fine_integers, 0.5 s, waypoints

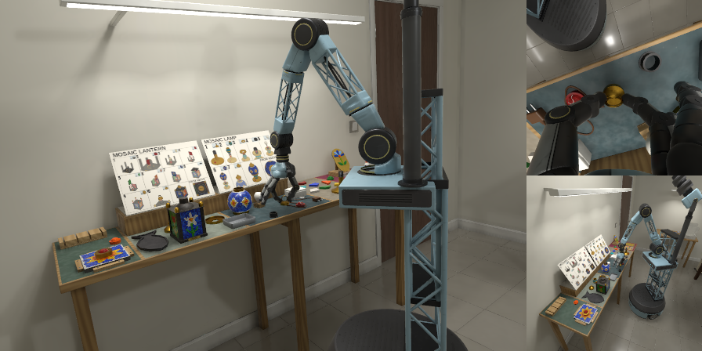R 495 -99 62, 3 2 -100, 84 54 4, 24, tips 0 -25 175, 30 105 171, 0 22 178, -30 107 170. Base. Camera -53 1395 502, 39 -90 -20, -92 -38 -9
49537,-9890,6249,14894,27449,467,2395,0,-2516,17542,3035,10540,17068,0,2209,17781,-3034,10666,17040,0,0,0

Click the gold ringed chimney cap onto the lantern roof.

53381,-1286,14600,13715,28141,385,854,0,-1416,17242,3034,9552,17608,0,509,17181,-3034,9513,17616,0,3,-1
